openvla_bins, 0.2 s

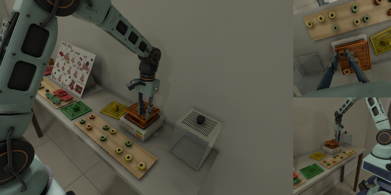R -12 73 745, -8 84 54, -78 -39 49, 30. Base. Camera 1401, 8 -84 -54

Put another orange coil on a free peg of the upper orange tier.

128 128 128 128 128 128 50 128 128 128
